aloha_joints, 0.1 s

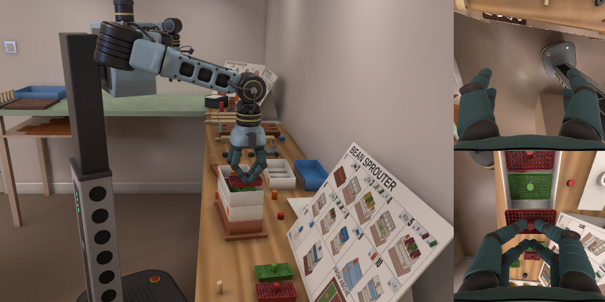R joints 80 132 -99 112 90 -73 -2, 172 -587 178, 0 0 -100, 95 -32 0, 7, tips 19 -10 131, 19 14 131, -19 6 130, -19 -6 130. L joints 34 80 -19 133 94 -107 118, 342 308 302, 0 0 -100, -34 -94 0, 112, tips 19 66 131, 19 -66 131, -19 -66 131, -19 66 131. Torso joints 827. Base. Camera -302 -1323 543, 47 82 -32, 87 -49 1
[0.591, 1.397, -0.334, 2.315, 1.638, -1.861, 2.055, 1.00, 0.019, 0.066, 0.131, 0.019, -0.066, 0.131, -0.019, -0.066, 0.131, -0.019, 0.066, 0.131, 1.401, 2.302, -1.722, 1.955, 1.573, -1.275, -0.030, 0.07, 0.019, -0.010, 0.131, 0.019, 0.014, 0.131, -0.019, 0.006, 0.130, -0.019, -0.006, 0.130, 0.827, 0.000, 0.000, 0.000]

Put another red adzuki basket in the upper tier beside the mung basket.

[0.590, 1.398, -0.334, 2.315, 1.638, -1.860, 2.055, 1.00, 0.019, 0.066, 0.131, 0.019, -0.066, 0.131, -0.019, -0.066, 0.131, -0.019, 0.066, 0.131, 1.400, 2.300, -1.722, 1.960, 1.571, -1.274, -0.024, 0.00, 0.019, -0.004, 0.129, 0.019, 0.003, 0.127, -0.019, -0.003, 0.126, -0.019, 0.003, 0.126, 0.827, 0.000, 0.000, 0.000]
